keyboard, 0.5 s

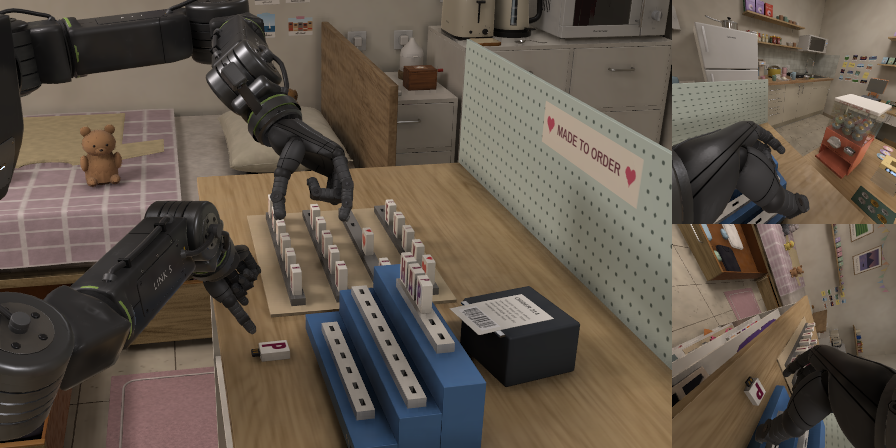R -114 538 1003, 49 87 10, -21 0 98, 45, tips 13 -1 105, 13 76 106, 5 37 62, -9 34 55, -18 33 50. L -23 348 879, -6 70 -71, -99 2 11, 38, tips 12 -4 105, 13 -74 106, 5 -36 62, -9 -34 55, -18 -33 50. Base. Camera 627, 0 38 92, 100 -1 0

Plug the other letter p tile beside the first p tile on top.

R> d8 f33 w23 x24 thumb 1 17 -2 index 1 -16 -2 middle 0 0 -1
